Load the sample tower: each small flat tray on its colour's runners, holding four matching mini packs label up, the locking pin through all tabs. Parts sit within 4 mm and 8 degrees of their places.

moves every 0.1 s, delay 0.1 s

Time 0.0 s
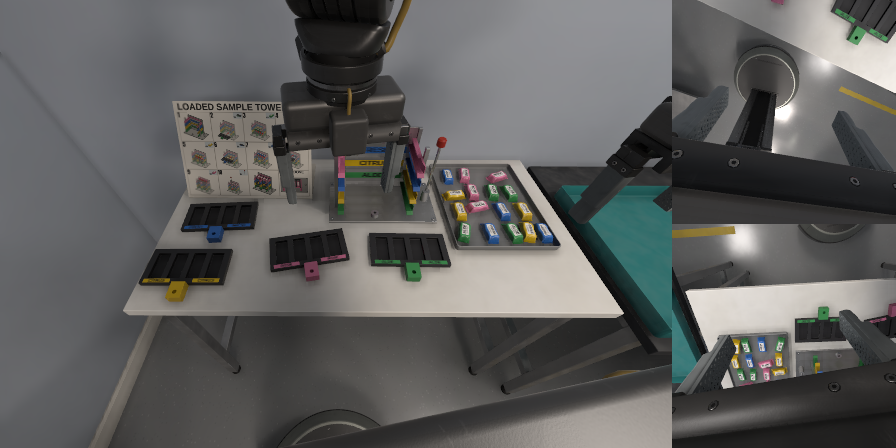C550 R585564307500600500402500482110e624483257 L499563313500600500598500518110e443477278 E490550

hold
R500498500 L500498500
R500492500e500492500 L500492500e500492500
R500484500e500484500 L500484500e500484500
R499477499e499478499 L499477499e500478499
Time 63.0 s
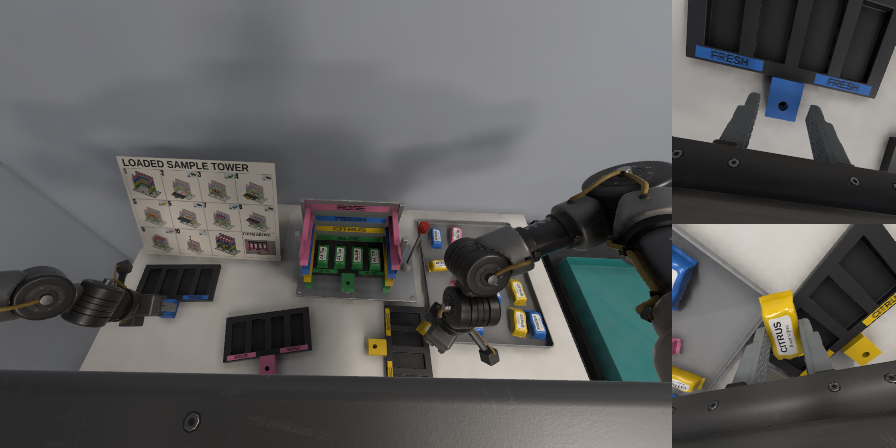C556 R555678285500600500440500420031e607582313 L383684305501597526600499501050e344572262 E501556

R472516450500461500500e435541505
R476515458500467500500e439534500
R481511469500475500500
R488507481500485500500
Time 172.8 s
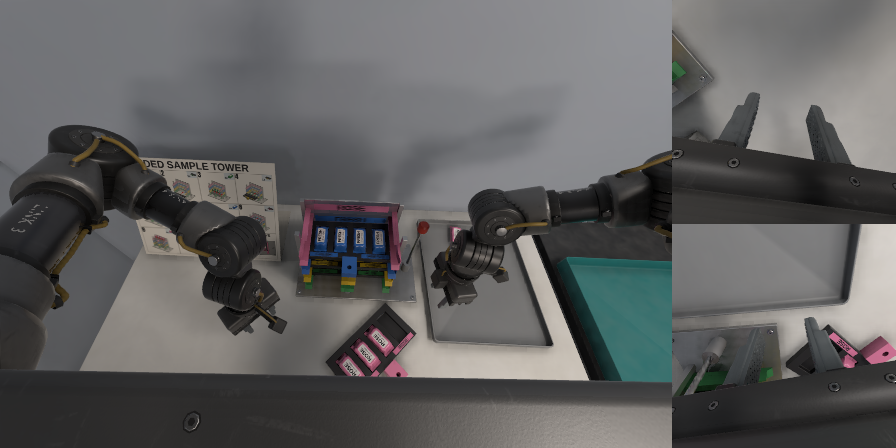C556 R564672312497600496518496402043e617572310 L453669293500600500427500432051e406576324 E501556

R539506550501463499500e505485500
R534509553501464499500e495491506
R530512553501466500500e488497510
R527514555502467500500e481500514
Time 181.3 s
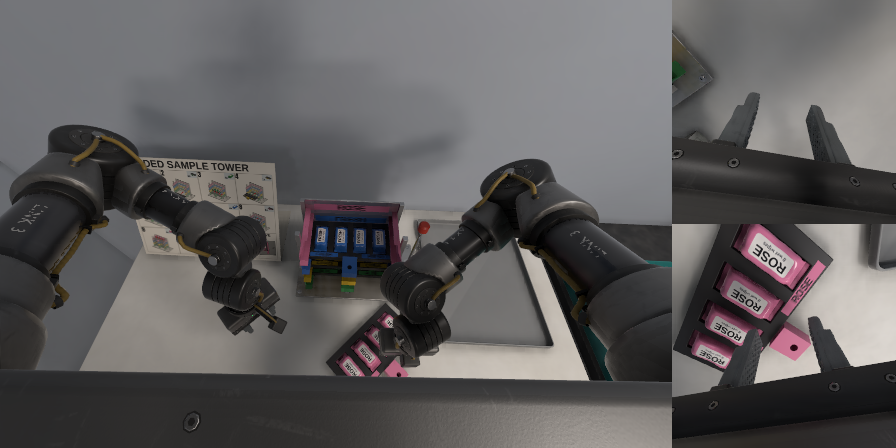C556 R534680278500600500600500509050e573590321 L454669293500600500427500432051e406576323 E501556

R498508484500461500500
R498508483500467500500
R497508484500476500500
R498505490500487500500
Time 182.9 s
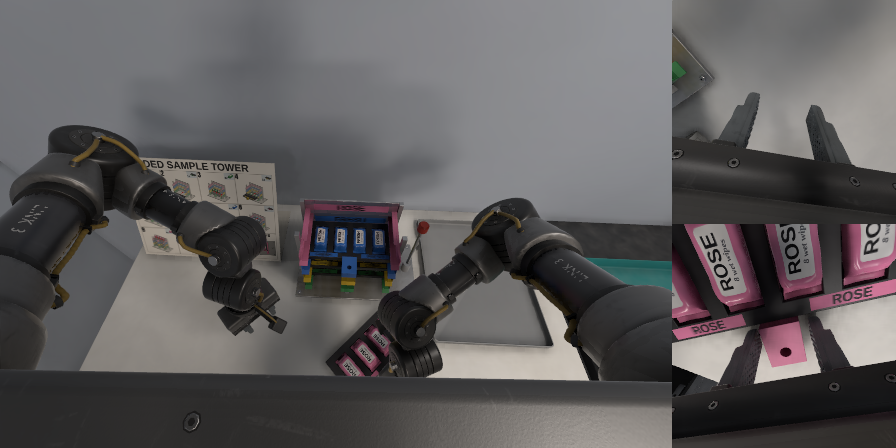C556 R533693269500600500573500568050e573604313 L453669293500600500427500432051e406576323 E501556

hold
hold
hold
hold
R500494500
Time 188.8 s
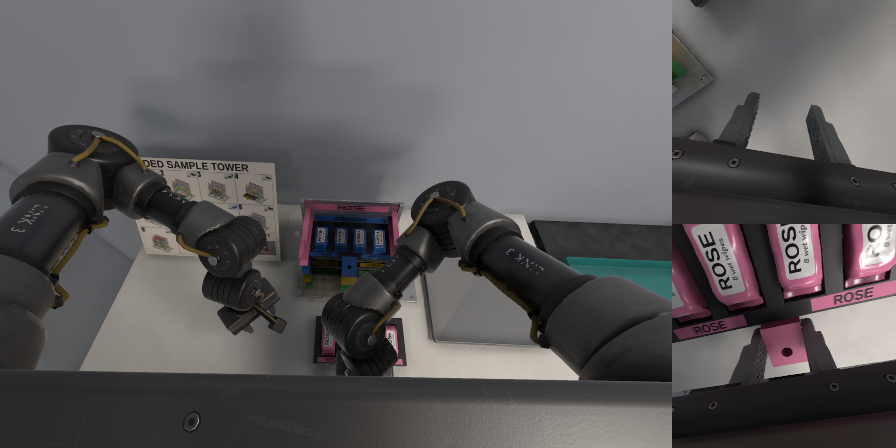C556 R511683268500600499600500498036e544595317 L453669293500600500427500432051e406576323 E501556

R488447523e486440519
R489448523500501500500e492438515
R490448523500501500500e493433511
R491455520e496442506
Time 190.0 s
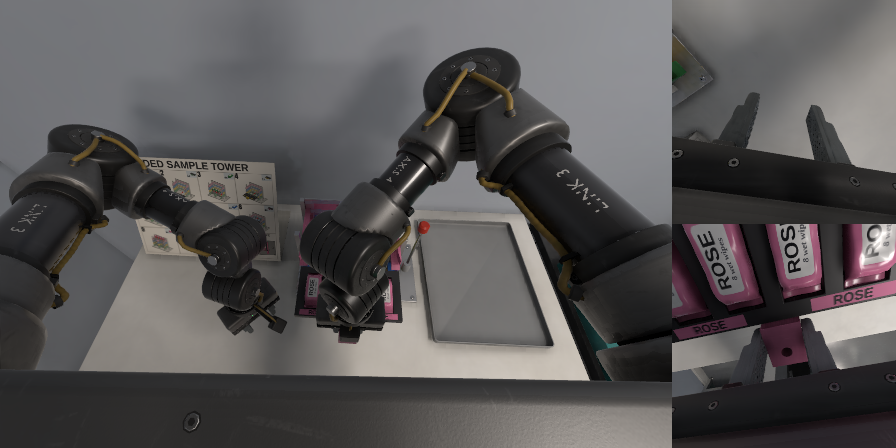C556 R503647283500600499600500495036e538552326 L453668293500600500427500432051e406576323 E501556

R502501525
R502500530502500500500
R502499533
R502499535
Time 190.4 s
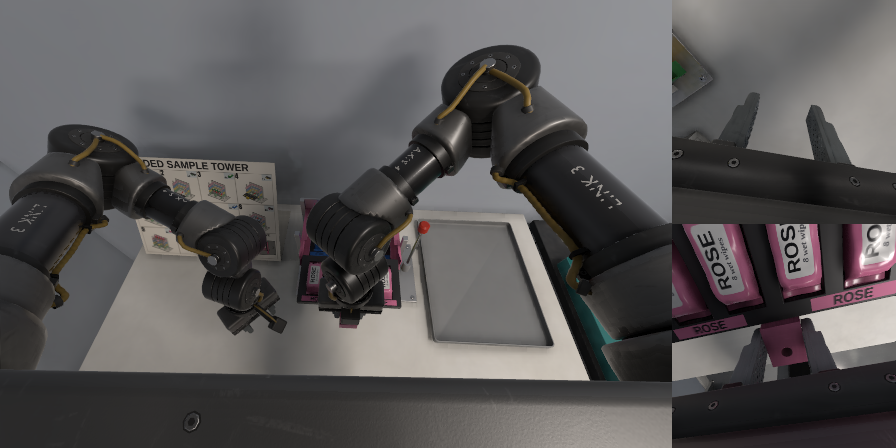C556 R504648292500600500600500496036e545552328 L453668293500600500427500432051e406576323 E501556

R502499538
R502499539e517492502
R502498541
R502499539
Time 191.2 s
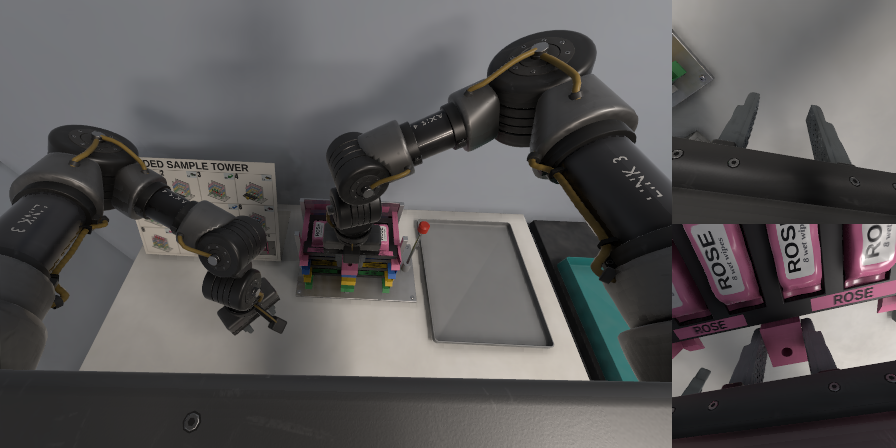C556 R505648321500600500600500496036e557549329 L453669293500600500427500432051e406576323 E501556

R500499508
hold
hold
R500500501500500500514
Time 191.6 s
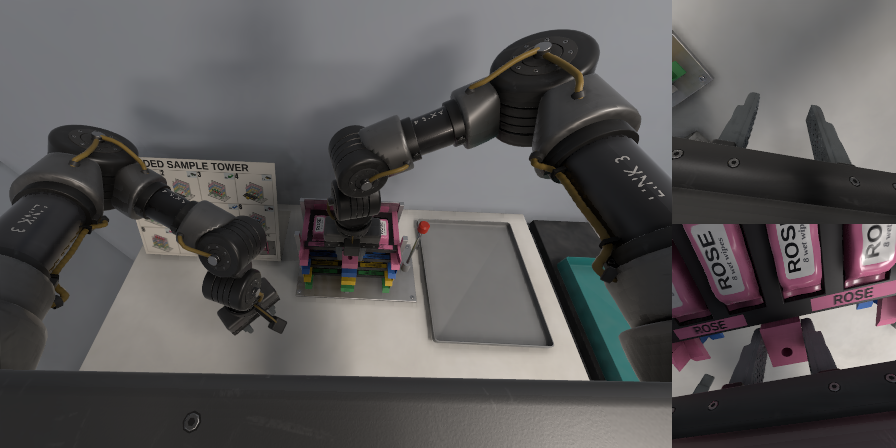C556 R505648324500600500600500496036e558549330 L453669293500600500427500432051e406576324 E501556

hold
hold
hold
R500499500
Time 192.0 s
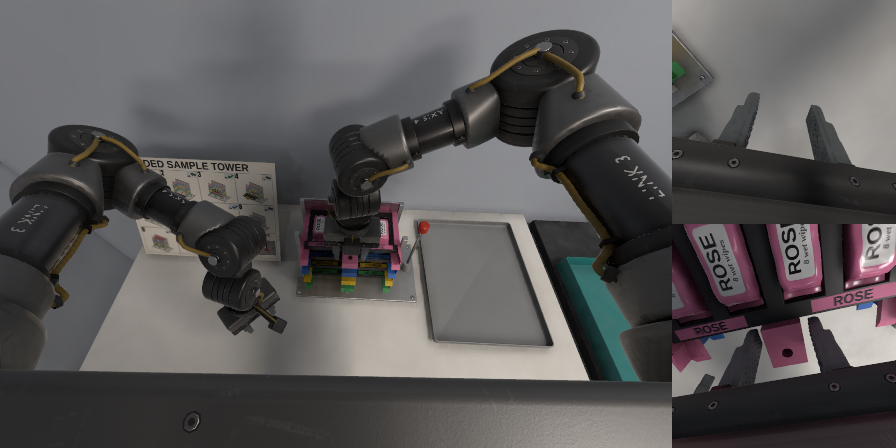C556 R505648324500600500600500496050e558549330 L453669293500600500427500432051e406576323 E501556

R500493500
R500487499
R500487499
R501489499
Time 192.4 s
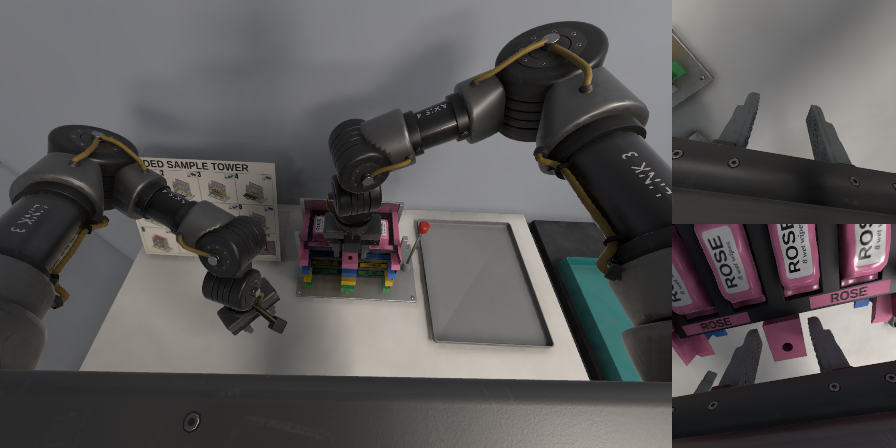C556 R505644324500600500600500496050e558547330 L453669293500600500427500432051e406576323 E501556

R505485500500504500500
R512479500500509500494
R527474501500519501500e530479497
R543472504500530501500
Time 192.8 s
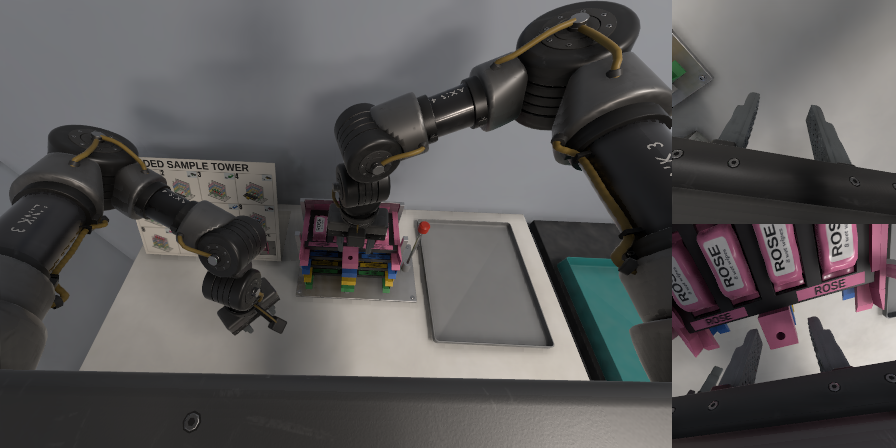C556 R509637324500600500599500487049e562542329 L454669293500600500427500432051e407576323 E501556

R555475511499538501500
R562481518499541500500
R562492523499541500500
R557502524500539499500
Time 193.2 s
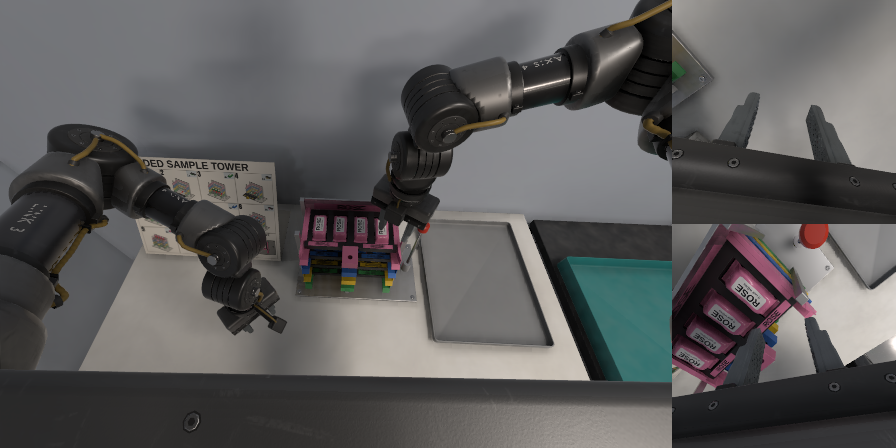C556 R531628330499600500578501438044e584535326 L453668293500600500427500432051e406576324 E501556

R545506520500531499500e534505488
R530506513500521499500e521504492
R515504506500511499500e511502496
hold
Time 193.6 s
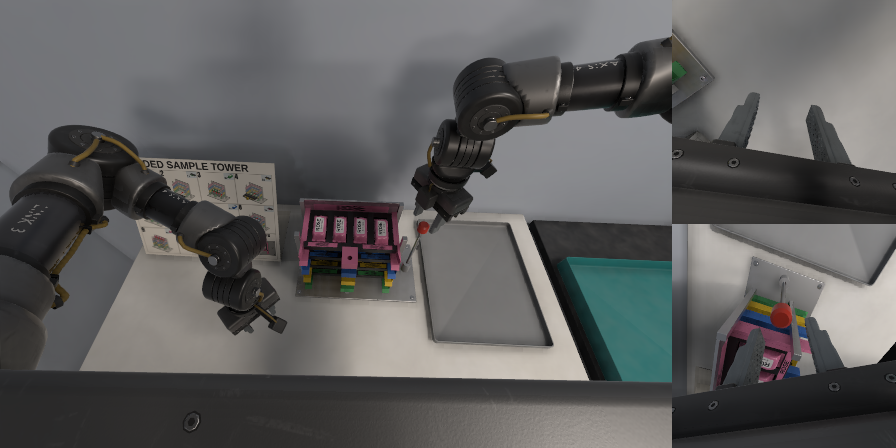C556 R548631337500600500547500412044e601537321 L453669293500600500427500432051e406576323 E501556

hold
R500499500500500500500
R500500500
R500506501
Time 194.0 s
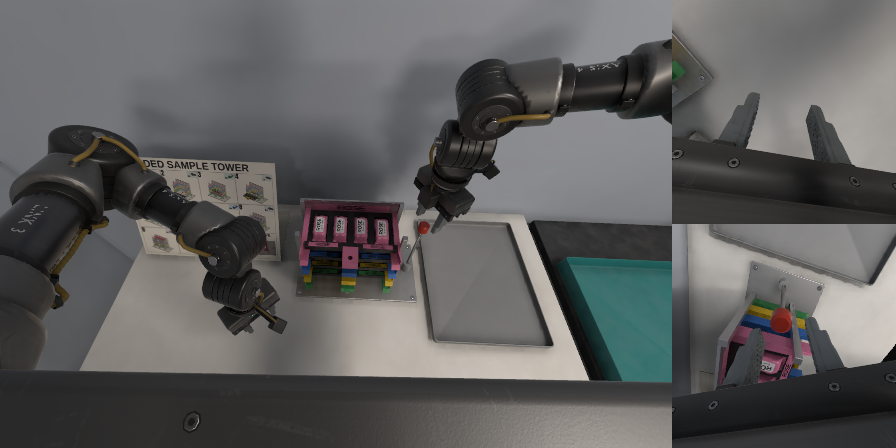C556 R549631338500600500546500411044e602537321 L454669293500600500427500432051e406576323 E501556

R500516501
R500523500
R500523500
R500517500
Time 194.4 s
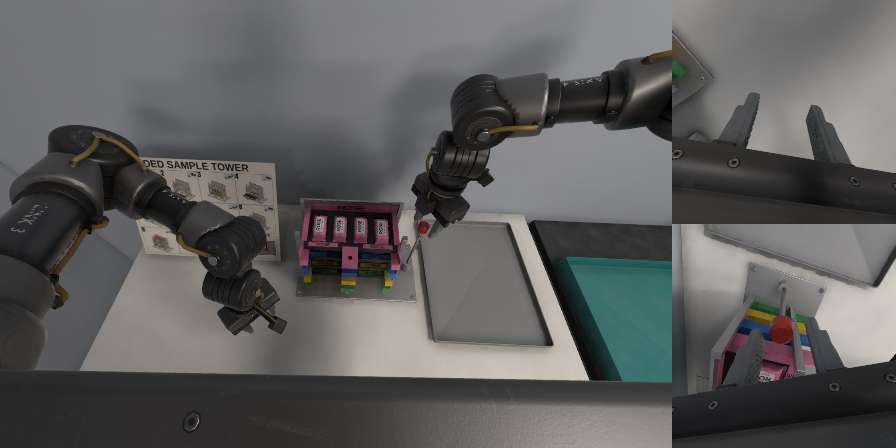C556 R549637338500600500546500411044e601542321 L453669293500600500427500432051e406576323 E501556

R500508500
R500502500500500500476
hold
hold
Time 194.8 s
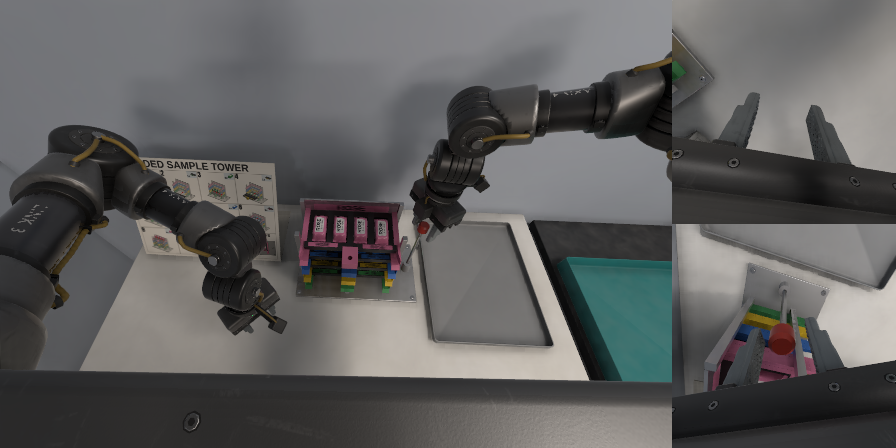C556 R549641338500600500546500411040e601545322 L453669293500600500427500432051e406576323 E501556

hold
hold
hold
R500494499
R500484499
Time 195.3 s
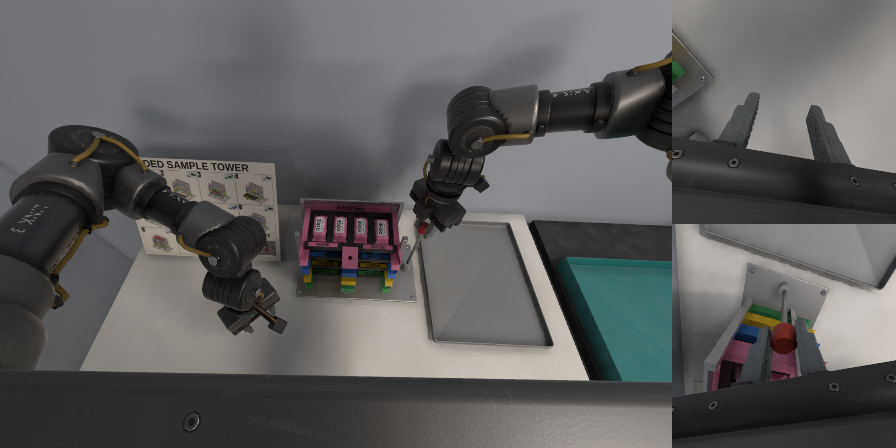C556 R549641338500600500546500411024e601545322 L453669293500600500427500432051e406576323 E501556

R500474500
R500466500e501473496
R498458496499502499500e495458495
R496449489498505497500e491450493
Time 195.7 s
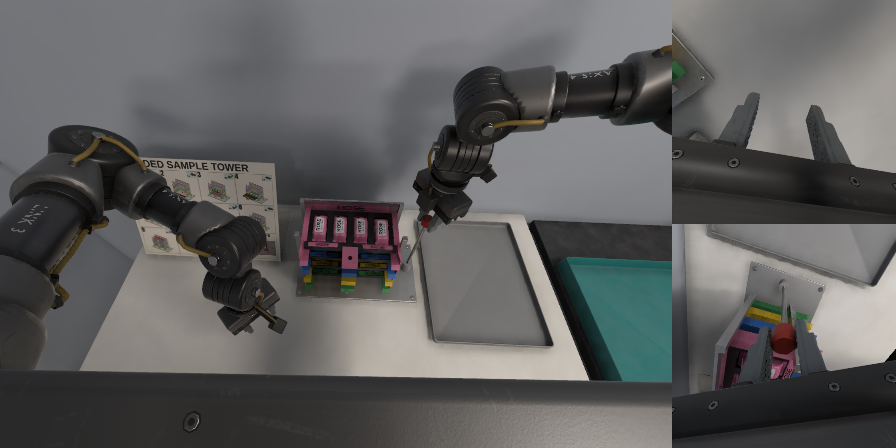C556 R549631338500600500546500411024e601538321 L453669293500600500427500432051e406576323 E501556

R491441482497508496500e484441489
R487437477496510495500e478436485
R482436475495509494500e472437483
R476439475494507495500e471448483
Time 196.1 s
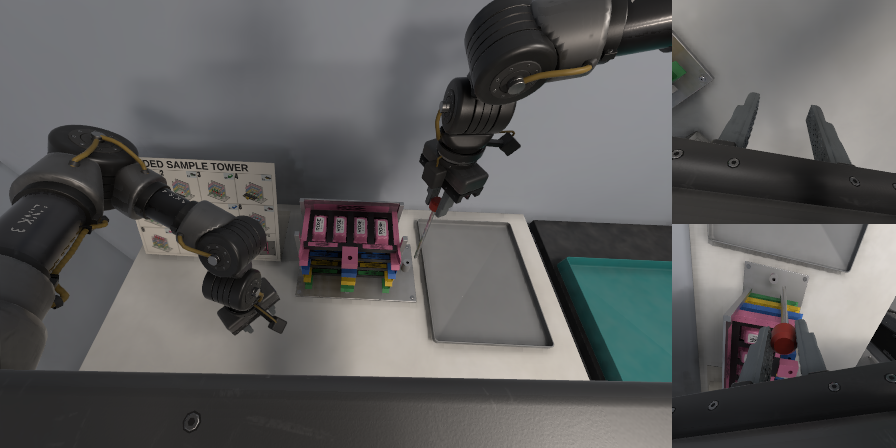C556 R546608332505600497537495407024e596514316 L453669293500600500427500432051e406576323 E501556

R466448479495503497500e468461487
R454462485497496500500e463474494
R442478491500491503500e457486501
R434495495504490506500e456497506
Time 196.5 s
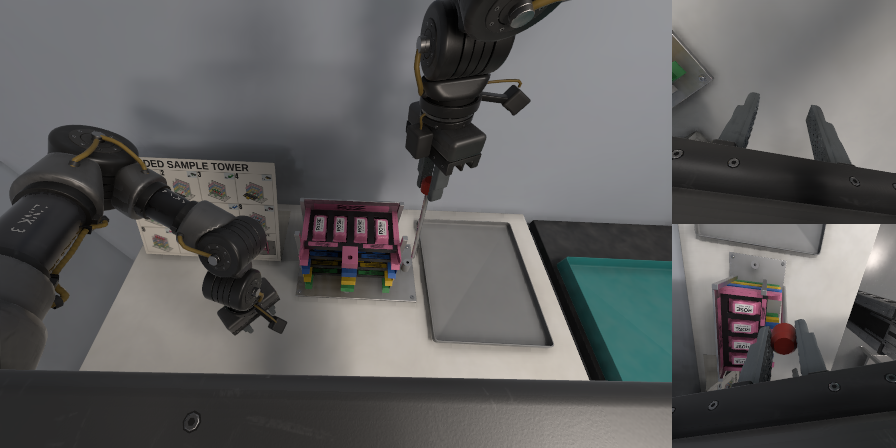C556 R532587323509599491533488406024e582497311 L453669293500600500427500432051e406576324 E501556

R439506497506492507500e461504508
R452510498506494506500
R471508499504497505500
R488504500
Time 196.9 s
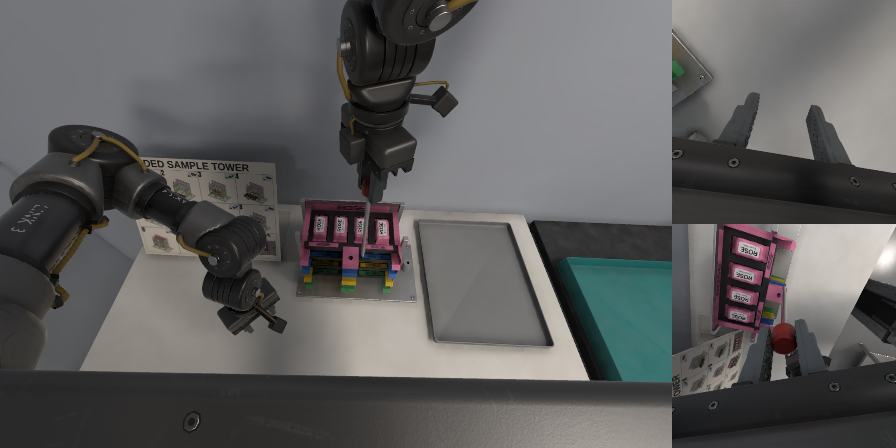C556 R509588321502600498545497411024e566497313 L454669293500600500427500432051e407576323 E501556

R499501500501500501500
hold
hold
R499505500
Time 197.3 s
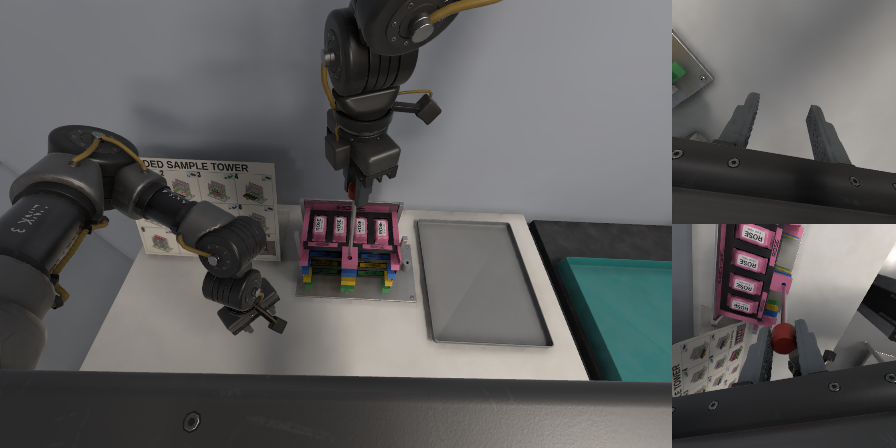C556 R505589321500600500546500411024e564498314 L453669293500600500427500432051e406576323 E501556

R500512500501500500500
R501517500
R501520501
R500526501
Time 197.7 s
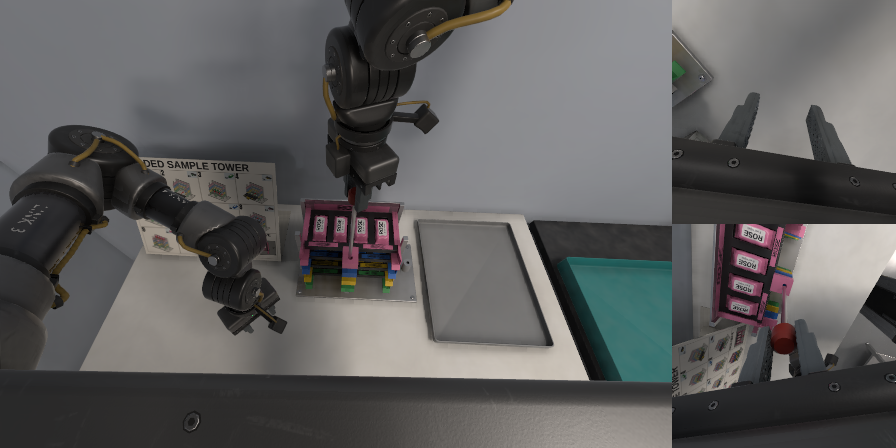C556 R506593321500600501546501411024e564501316 L454669293500600500427500432051e407576323 E501556

R500532500
R499535500e492521511
R499536499
R500536499
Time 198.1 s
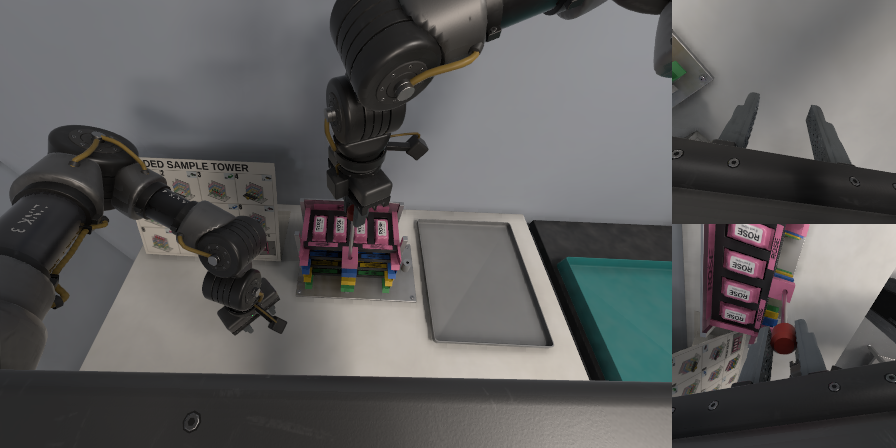C556 R505605321500600501546500411024e561509320 L453669293500600500427500432051e406576323 E501556

R501536500
R501535500
R500536500
R499535500
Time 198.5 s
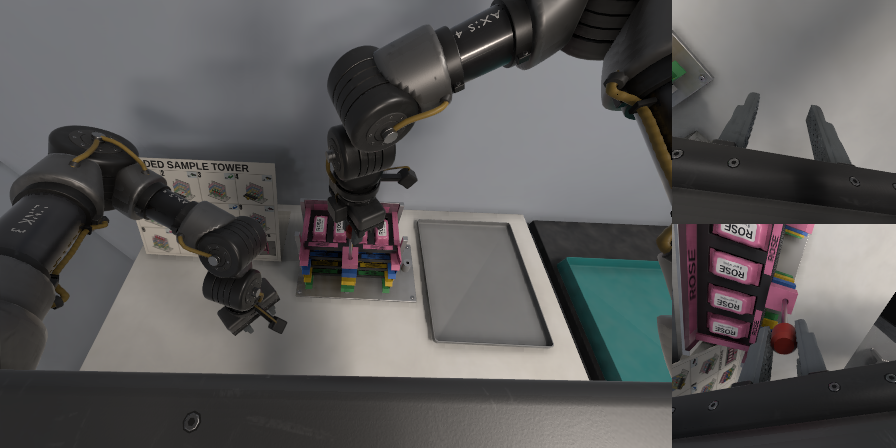C556 R505621321500600500546500411024e559521325 L453669293500600500427500432051e406576323 E501556

R500534500
R500528500e494521504
R500522499e493514502
R500517499e496513502
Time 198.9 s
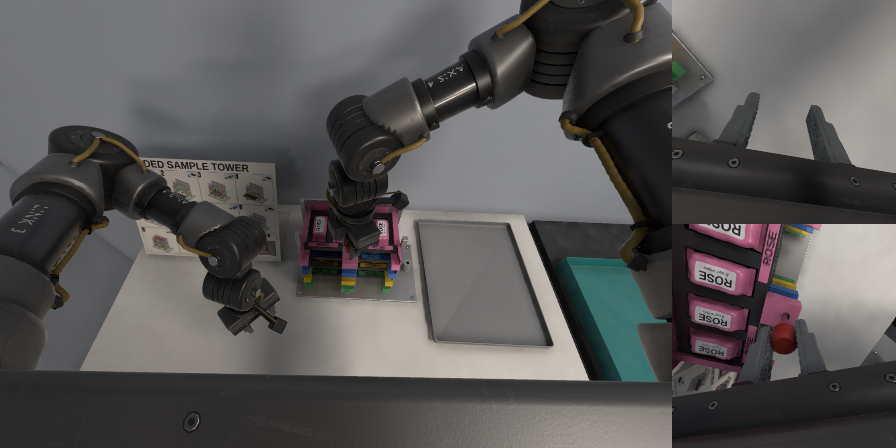C556 R505635321500600500546500411024e556532327 L454669293500600500427500432051e406576323 E501556

R500514500e498512502
R500508500
hold
R500500500
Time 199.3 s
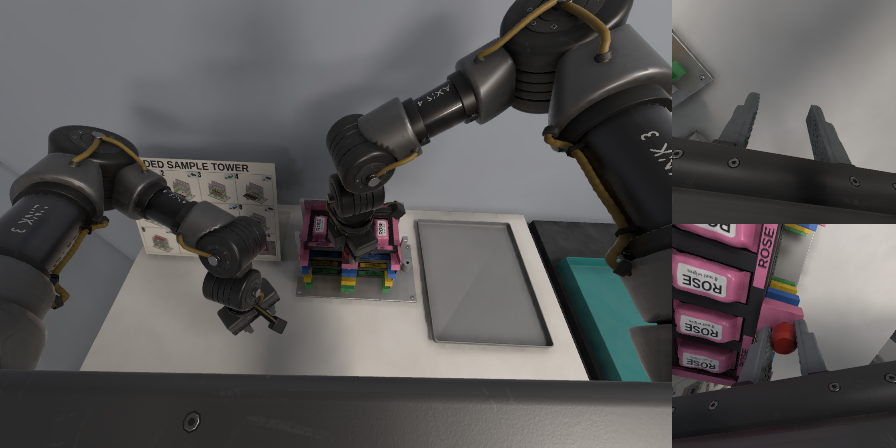C556 R505641321500600500546500411024e555536328 L454669293500600500427500432051e406576323 E501556

R500500500501500500500
hold
hold
R501500500500500500520
hold
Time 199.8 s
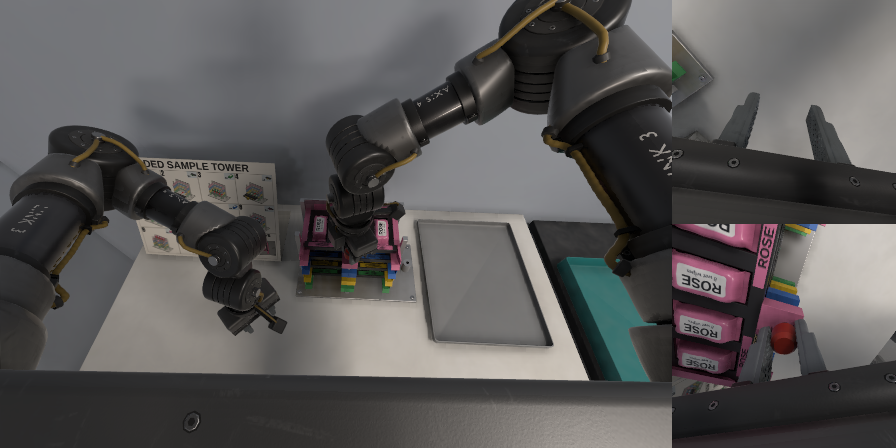C556 R505641321500600501546500411024e555536328 L453669293500600500427500432051e406576323 E501556

hold
hold
hold
hold
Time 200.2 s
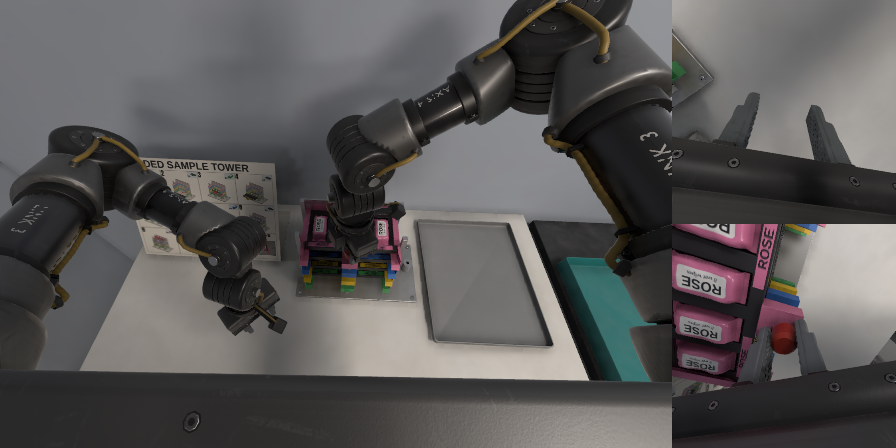C556 R505641321500600500546500411025e555536328 L453669293500600500427500432051e406576323 E501556

hold
hold
R500496500
R500489500
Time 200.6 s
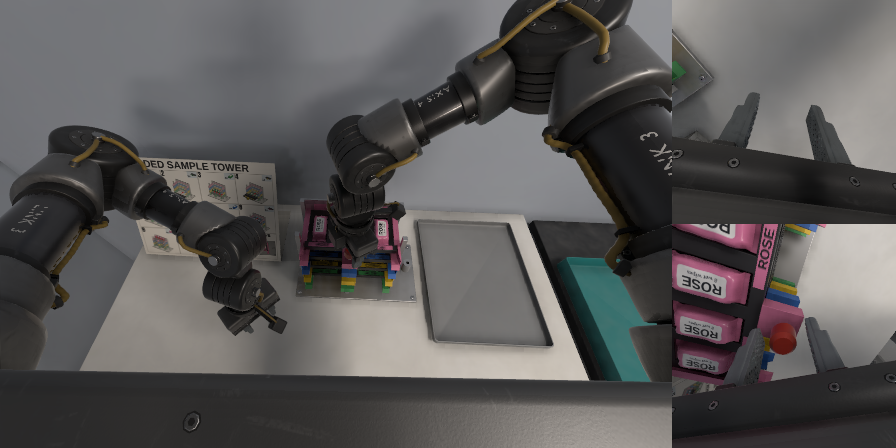C556 R505641321500600501546500411044e555536328 L453669293500600500427500432051e406576323 E501556

R500486500
R500488499
R501487498
R505480496
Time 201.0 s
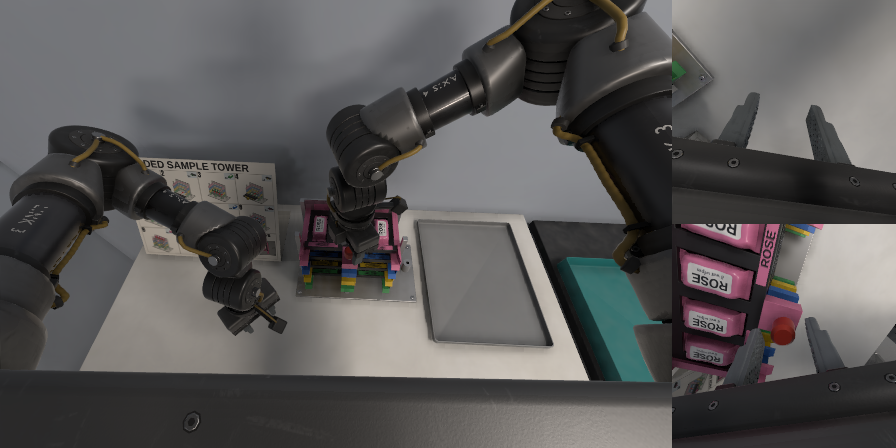C556 R505636321500600501546500411044e556533328 L453669293500600500427500432051e406576323 E501556

R514474488
R527472476
R536472468e529472491
R540472466
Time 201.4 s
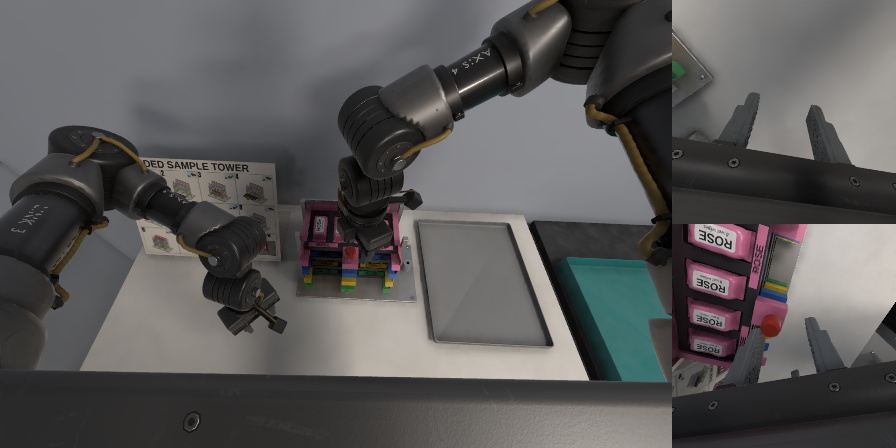C556 R511627316500600501546501411044e562525326 L454669293500600500427500432051e407576323 E501556

R536476470
R527482477
R516489485
hold
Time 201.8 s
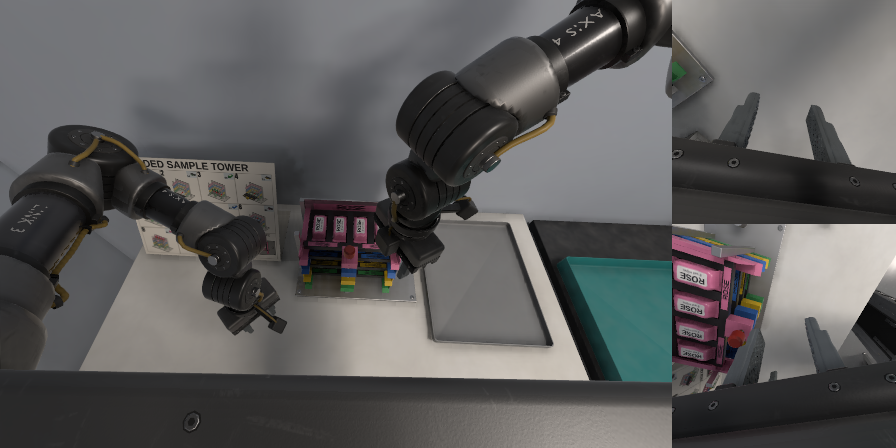C556 R525617305500600501546501411044e573515322 L453669293500600500427500432051e406576324 E501556

R501499499
R500500500
hold
hold
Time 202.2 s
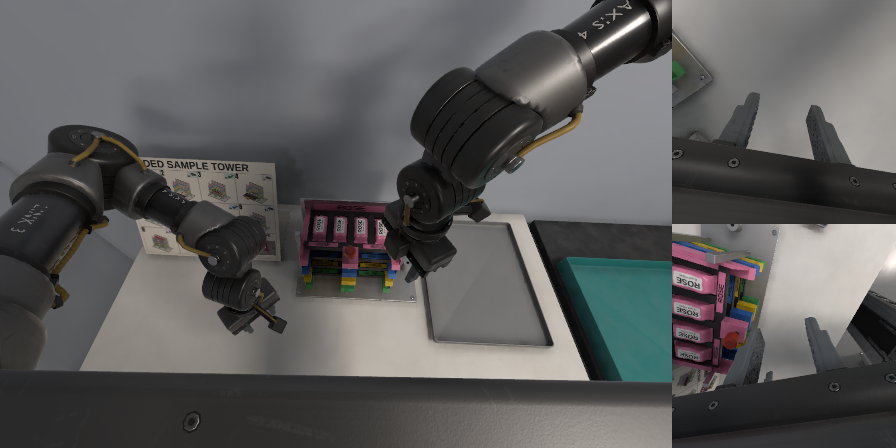C556 R527616303500600501546501411044e576514321 L454669293500600500427500432051e407576323 E501556

hold
hold
hold
hold
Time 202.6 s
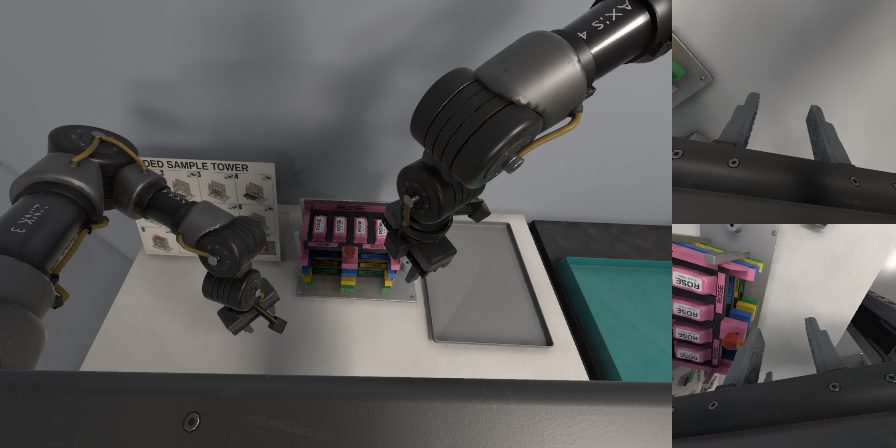C556 R527616303500600501546500411044e575514321 L453669293500600500427500432051e406576323 E501556

hold
hold
hold
hold
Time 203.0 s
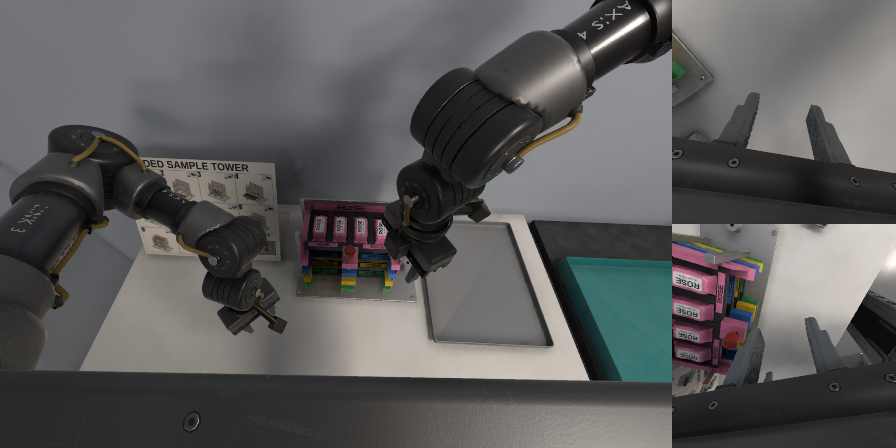C556 R527616303500600501546500411044e575514321 L453669293500600500427500432051e406576323 E501556

hold
hold
hold
hold
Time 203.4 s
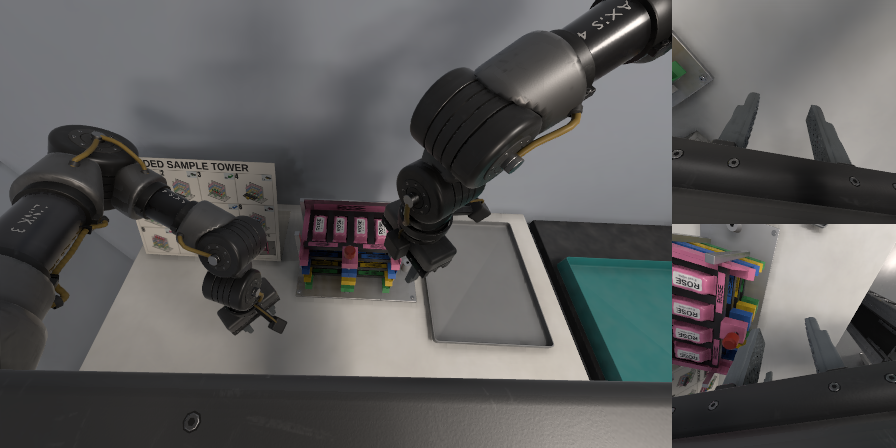C556 R527616303500600501546500411044e575514321 L453669293500600500427500432051e406576323 E501556

done
